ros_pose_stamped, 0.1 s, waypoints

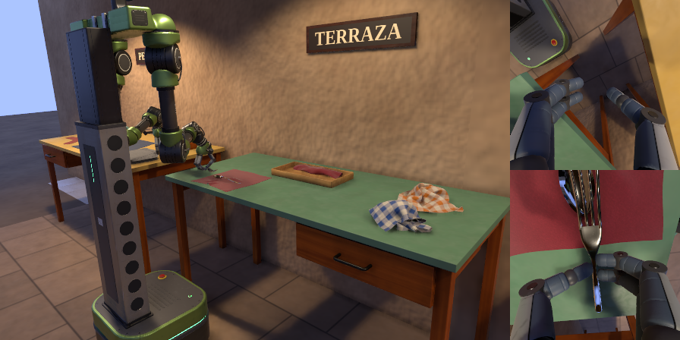R 415 16 837, 0 1 -100, -100 3 0, 3, tips 0 -11 129, 12 9 130, -12 9 130. L 361 385 903, 0 0 -100, 54 84 0, 33, tips 0 26 146, 12 -25 147, -12 -25 146. Base. Camera -742 -1586 1355, 67 70 -26, 72 -70 -4
right_pose: {position: {x: 0.4145, y: 0.0161, z: 0.8365}, orientation: {x: -0.696, y: 0.718, z: 0.003, w: 0.005}}
right_gripper: {position: 0.0029}
right_thumb: {thumb_x: 0.0000, thumb_y: -0.0111, thumb_z: 0.1286}
right_index: {index_x: 0.0115, index_y: 0.0087, index_z: 0.1302}
right_middle: {middle_x: -0.0115, middle_y: 0.0091, middle_z: 0.1302}
left_pose: {position: {x: 0.3608, y: 0.3847, z: 0.9026}, orientation: {x: -0.281, y: -0.960, z: 0.001, w: 0.002}}
left_gripper: {position: 0.0335}
left_thumb: {thumb_x: 0.0000, thumb_y: 0.0258, thumb_z: 0.1456}
left_index: {index_x: 0.0115, index_y: -0.0246, index_z: 0.1467}
left_middle: {middle_x: -0.0115, middle_y: -0.0249, middle_z: 0.1465}
base: {forward: 0.0000, left: 0.0000, turn_left: 0.000}

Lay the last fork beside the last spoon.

right_pose: {position: {x: 0.4103, y: 0.0025, z: 0.8367}, orientation: {x: -0.739, y: 0.674, z: 0.000, w: 0.001}}
right_gripper: {position: 0.0000}
right_thumb: {thumb_x: 0.0000, thumb_y: -0.0076, thumb_z: 0.1262}
right_index: {index_x: 0.0115, index_y: 0.0055, index_z: 0.1284}
right_middle: {middle_x: -0.0115, middle_y: 0.0055, middle_z: 0.1284}
left_pose: {position: {x: 0.3608, y: 0.3850, z: 0.9025}, orientation: {x: -0.286, y: -0.958, z: 0.001, w: 0.002}}
left_gripper: {position: 0.0333}
left_thumb: {thumb_x: 0.0000, thumb_y: 0.0263, thumb_z: 0.1456}
left_index: {index_x: 0.0115, index_y: -0.0244, index_z: 0.1467}
left_middle: {middle_x: -0.0115, middle_y: -0.0248, middle_z: 0.1470}
base: {forward: 0.0003, left: -0.0004, turn_left: 0.000}
